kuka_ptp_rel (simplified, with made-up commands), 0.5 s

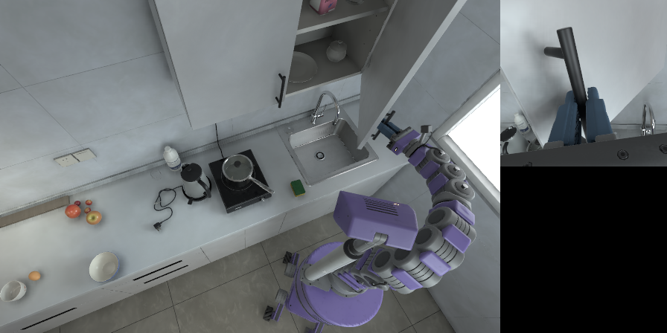R joints 15 -2 8 28 -107 -22 -104, 490 122 1534, 54 84 -10, 84 -54 0, 13. Torso joints 177. Base. Camera -269 340 2343, 44 17 -88, 39 -92 1

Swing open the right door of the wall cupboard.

PTP_REL {A1 9.27, A2 5.69, A3 0.02, A4 -5.80, A5 -4.26, A6 -6.12, A7 4.84}
GRIP(0.4)
SET_torso({t1 1.1})
